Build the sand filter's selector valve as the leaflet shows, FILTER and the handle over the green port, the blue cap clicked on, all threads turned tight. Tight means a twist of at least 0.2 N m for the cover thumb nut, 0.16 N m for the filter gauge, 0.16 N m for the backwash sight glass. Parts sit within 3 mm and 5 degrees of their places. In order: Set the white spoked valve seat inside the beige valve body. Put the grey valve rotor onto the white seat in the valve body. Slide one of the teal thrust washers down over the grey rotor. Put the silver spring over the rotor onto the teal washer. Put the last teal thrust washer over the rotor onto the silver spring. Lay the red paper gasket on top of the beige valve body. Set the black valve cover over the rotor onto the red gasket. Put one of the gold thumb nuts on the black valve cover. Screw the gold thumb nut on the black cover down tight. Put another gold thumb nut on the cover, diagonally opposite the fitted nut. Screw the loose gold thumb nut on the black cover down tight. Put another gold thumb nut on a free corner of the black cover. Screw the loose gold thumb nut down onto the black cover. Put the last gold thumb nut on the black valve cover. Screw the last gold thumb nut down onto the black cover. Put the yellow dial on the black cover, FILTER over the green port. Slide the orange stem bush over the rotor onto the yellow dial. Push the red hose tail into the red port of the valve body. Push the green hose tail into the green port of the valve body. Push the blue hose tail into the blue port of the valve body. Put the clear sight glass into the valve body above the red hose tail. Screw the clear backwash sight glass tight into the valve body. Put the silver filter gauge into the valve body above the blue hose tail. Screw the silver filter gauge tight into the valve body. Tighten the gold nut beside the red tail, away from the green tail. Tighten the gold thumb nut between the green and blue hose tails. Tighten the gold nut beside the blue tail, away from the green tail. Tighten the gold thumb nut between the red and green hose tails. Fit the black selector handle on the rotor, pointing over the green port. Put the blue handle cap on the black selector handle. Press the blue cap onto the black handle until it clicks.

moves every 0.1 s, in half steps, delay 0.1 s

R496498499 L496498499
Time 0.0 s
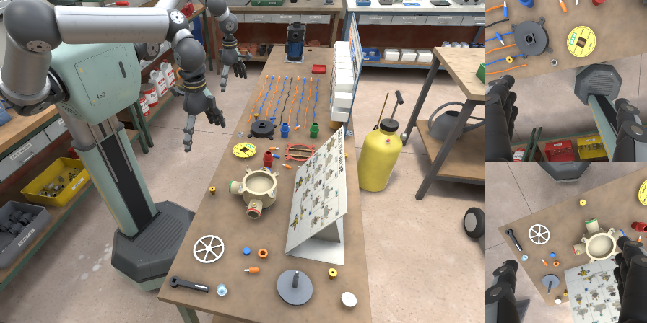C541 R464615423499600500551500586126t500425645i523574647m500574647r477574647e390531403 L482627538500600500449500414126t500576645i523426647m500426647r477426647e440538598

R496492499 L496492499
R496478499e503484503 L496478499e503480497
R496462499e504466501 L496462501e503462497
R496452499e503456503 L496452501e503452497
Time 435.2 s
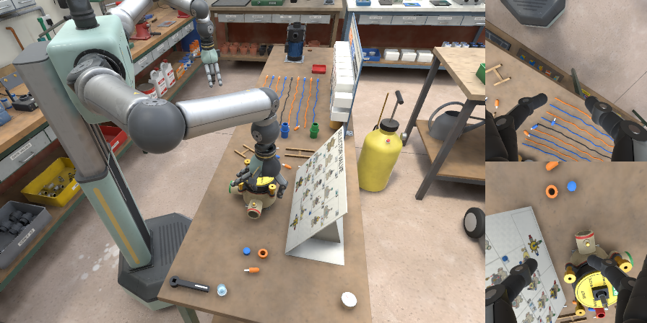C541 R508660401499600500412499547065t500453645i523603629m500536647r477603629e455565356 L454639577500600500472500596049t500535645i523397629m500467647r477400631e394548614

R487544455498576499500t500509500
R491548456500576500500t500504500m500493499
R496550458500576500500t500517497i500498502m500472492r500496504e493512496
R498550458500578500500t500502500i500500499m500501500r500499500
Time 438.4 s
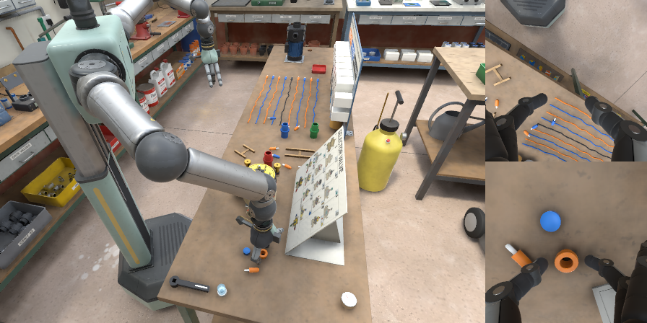C541 R505706375499600499550501587048t500467645i523597634m500532647r477602629e455581356 L454639577500600500472500596049t500535645i523397629m500467647r477400631e394548614

Rt500506500m500495500
R498500501t500509500m500491500
Rt500511500m500489500
Rt500503499i500505496m500497499
Rt500507498i500503497m500491497r500498501
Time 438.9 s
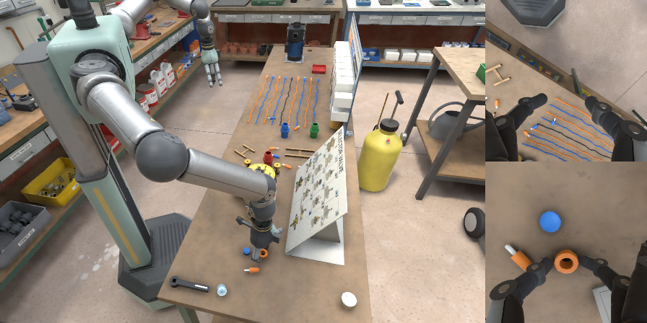C541 R505706375499600499550501587031t500475645i523598633m500523647r477602629e455582356 L454639577500600500472500596049t500535645i523397629m500467647r477400631e394548614

Rt500502500i500504496m500498500r500500499
Rt500501500m500500501r500501499
Rt500505499i500503498m500494499r500499501
Rt500510497i500499500m500485495r500496503
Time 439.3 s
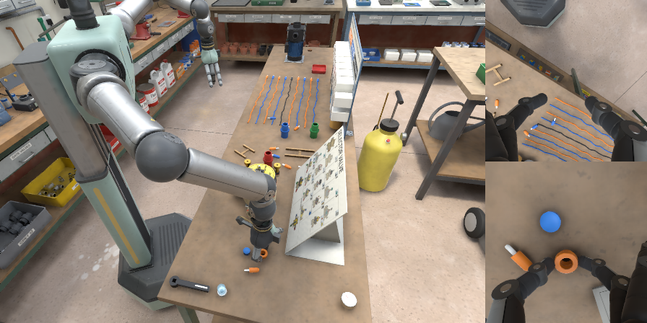C541 R505706375499600499550501587028t500476645i523598633m500522646r477602629e455582356 L454639577500600500472500596049t500535645i523397629m500467647r477400631e394548614

Rt500512496i500496503m500482493r500494505
Ri500494505r500494505
Rt500512496i500493505m500482494r500494505
Ri500493505r500493505
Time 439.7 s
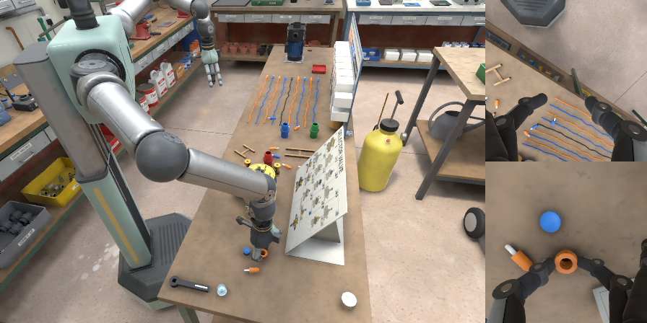C541 R505706375499600499550501587024t500478644i523595636m500520645r477596634e455582356 L454639577500600500472500596049t500535645i523397629m500467647r477400631e394548614

Ri500494504r500493505
Ri500494504r500493504
Ri500494503r500493504
Ri500496502r500493504
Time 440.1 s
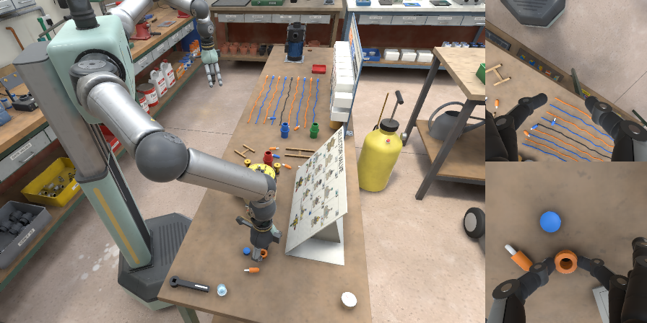C541 R505706375499600499550501587024t500478644i523587641m500520646r477588640e455582356 L454639577500600500472500596049t500535645i523397629m500467647r477400631e394548614

Ri500497501r500493504
Ri500496502r500493504
R498494499
R498486499i500495502m500482493
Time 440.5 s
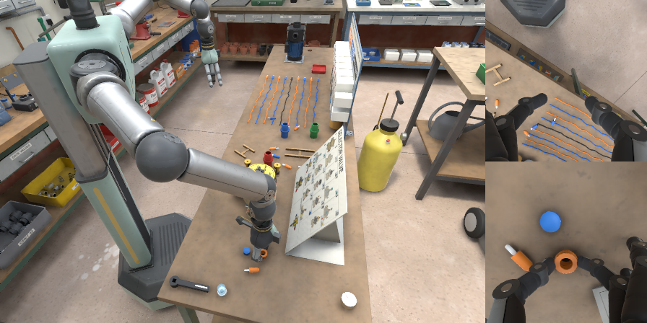C541 R505706375499600499550501587024t500478644i523582643m500520646r477581644e455582356 L454639577500600500472500596049t500535645i523397629m500467647r477400631e394548614

R498474501
R498458501
R498446501
R498442499
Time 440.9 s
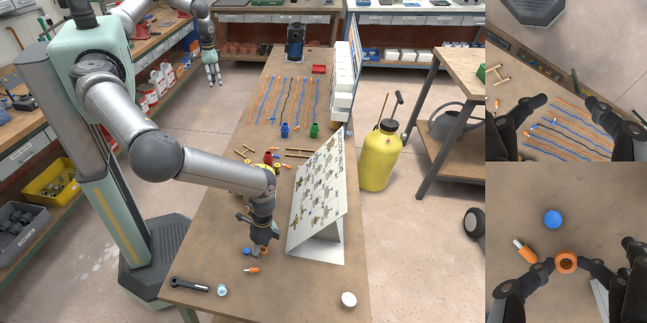C541 R505699375500600499550501587024t500478644i523578645m500520646r477579645e453580354 L454639577500600500472500596049t500535645i523397629m500467647r477400631e394548614

R498448501
R498468501
R498488499
hold
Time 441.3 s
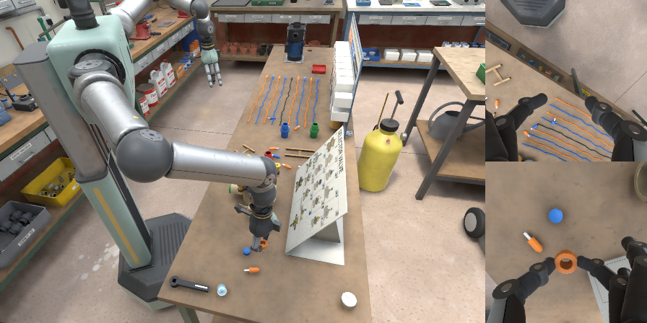C541 R505691375500600499550501587024t500478644i523578645m500520646r477579645e449577351 L454639577500600500472500596049t500535645i523397629m500467647r477400631e394548614

R499498502
R499492504
R497470518500498500500
R497444534500494500500
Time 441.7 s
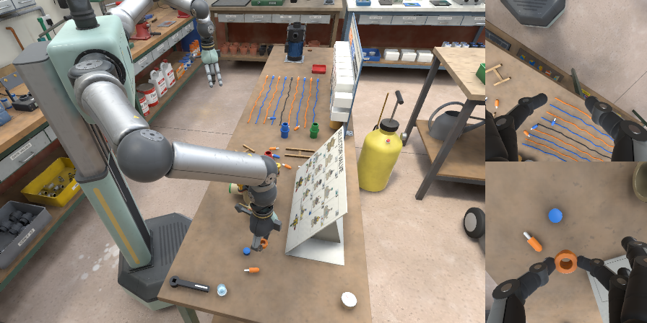C541 R505690375499600499549501587024t500478644i523578645m500520646r477579645e449576351 L454639577500600500472500596049t500535645i523397629m500467647r477400631e394548614

R498420547500492500500
R498408555500490500500e504472501
R498404557500490500500e510470509
R498404557499490502500
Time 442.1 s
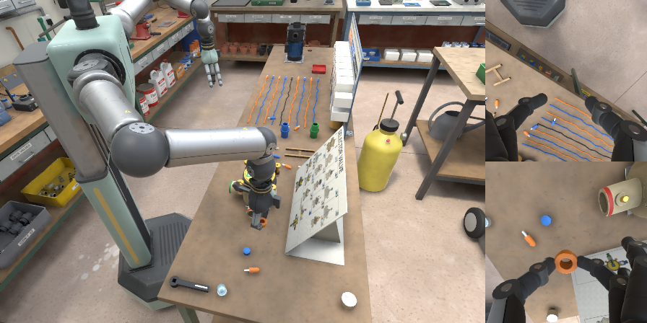C541 R505673386500600499544501590024t500478644i523578645m500520646r477579645e448572350 L454639577500600500472500596049t500535645i523397629m500467647r477400631e394548614

R498408564501490502500
R497416574501490502500e532458527
R499432584500490500500e545446543
R500446597500488500500e550440552
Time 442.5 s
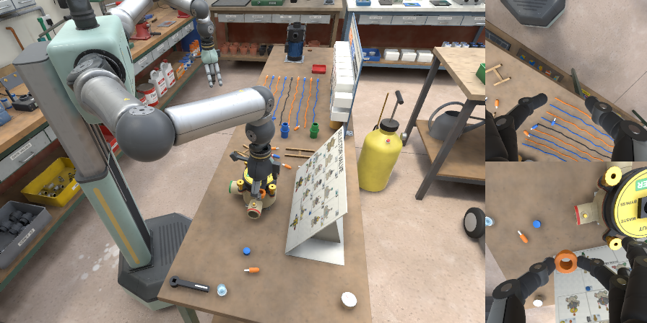C541 R506654401499600500537500593024t500478644i523578645m500520646r477579645e452566353 L454639577500600500472500596049t500535645i523397629m500467647r477400631e394548614

R498468605499490502500e556450562
R499484609500490500500e559464569
R500498605502490501500e556480570
R499506599502490501500e552490569
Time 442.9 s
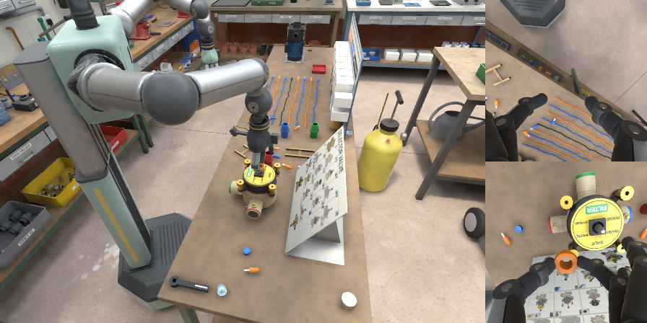C541 R506648423499600500529501596024t500478644i523578645m500520646r477579645e463555365 L454639577500600500472500596049t500535645i523397629m500467647r477400631e394548614

R498516578502492501500e542498561
R498524555e531504547
R499530529
R498530508
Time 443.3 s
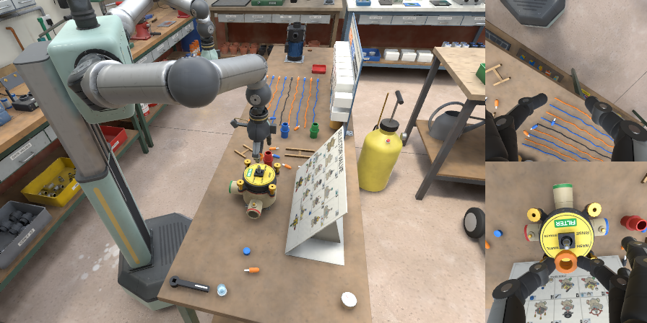C541 R506652439499600500525500597024t500478644i523578645m500520646r477579645e472554378 L454639577500600500472500596049t500535645i523397629m500467647r477400631e394548614

R498520499
hold
hold
hold
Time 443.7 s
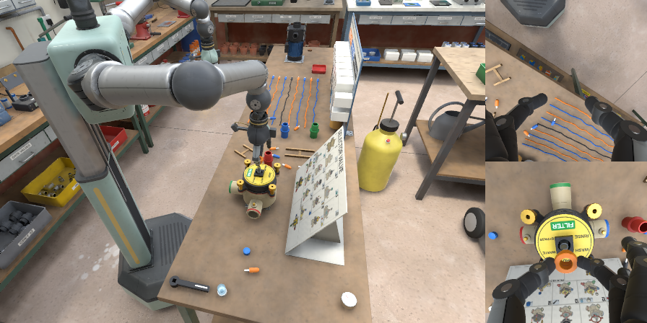C541 R506656439499600500525500597024t500478644i523578645m500520646r477579645e473556379 L454639577500600500472500596049t500535645i523397629m500467647r477400631e394548614

hold
hold
R499498498
R497500495
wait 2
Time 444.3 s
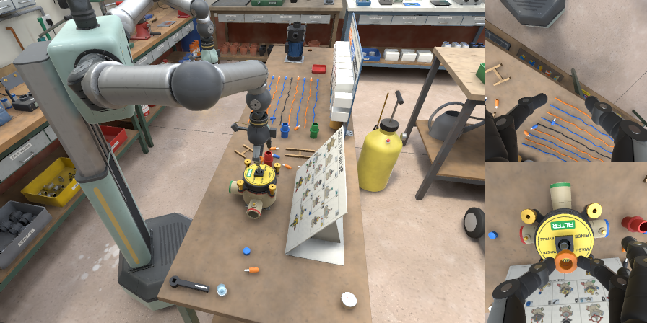C541 R506656439499600501525500597024t500478644i523578645m500520646r477579645e473556379 L454639577500600500472500596049t500535645i523397629m500467647r477400631e394548614

R498498499
hold
R498502499
R499508498
R499516498501500498500
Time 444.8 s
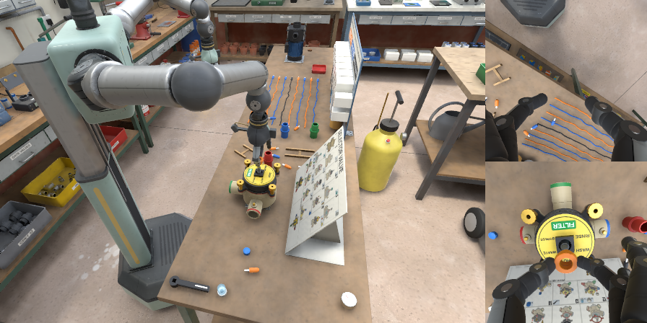C541 R506657439499600501525500597024t500478644i523578645m500520646r477579645e473556379 L454639577500600500472500596049t500535645i523397629m500467647r477400631e394548614

R499526498
R499532498
R499534498
R498530499
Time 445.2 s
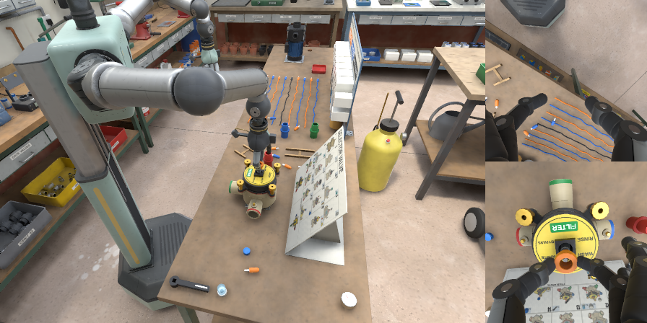C541 R506663439500600501525499597024t500478644i523578645m500520646r477579645e474559379 L454639577500600500472500596049t500535645i523397629m500467647r477400631e394548614

R498518499
R496510499
R496506499
R498506499
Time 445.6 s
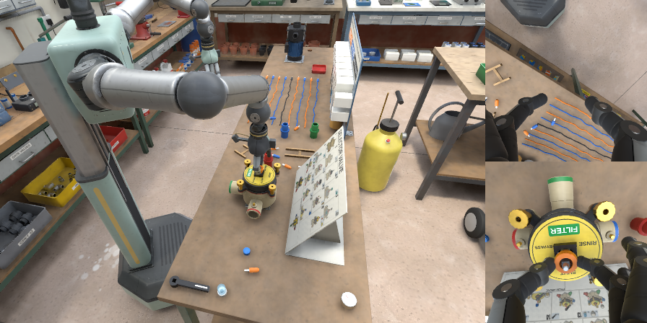C541 R506667438500600501525500597024t500478644i523578645m500520646r477579645e474561380 L454639577500600500472500596049t500535645i523397629m500467647r477400631e394548614

R498506499
R498504499
hold
hold
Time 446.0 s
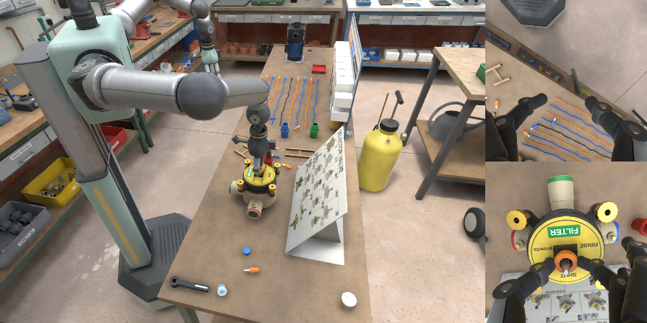C541 R506668439500600501525499597024t500478644i523578645m500520646r477579645e475562380 L454639577500600500472500596049t500535645i523397629m500467647r477400631e394548614

hold
R498500499
R498502499t500509498m500486495
Rt500503499m500495498
Rt500499500m500501500
hold
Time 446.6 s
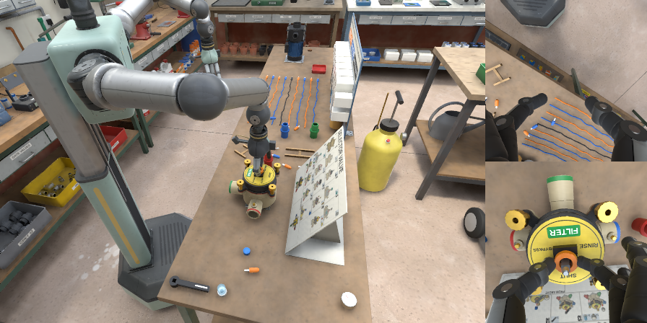C541 R506669439500600501525499597025t500478645i523578645m500521646r477579645e475563380 L454639577500600500472500596049t500535645i523397629m500467647r477400631e394548614

Rt500499500
Rt500499500m500501500
Rt500497500m500503500
Rt500492500i500508496m500508500r500508496
